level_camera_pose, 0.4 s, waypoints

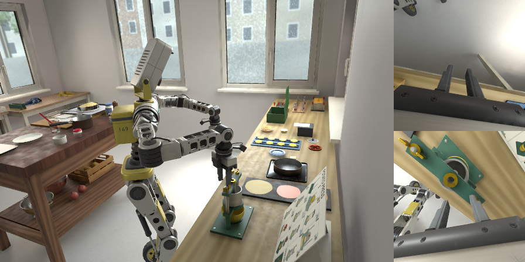R 77 582 969, -1 100 0, 52 1 -86, 44. L 80 680 1628, 0 100 0, 40 0 92, 28. Base. Camera 807, -2 35 94, 100 6 0
R519645492499600500552501414044 L520670657500600500540500592028 B500500500

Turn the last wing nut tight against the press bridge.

R518646483500600500571500430044
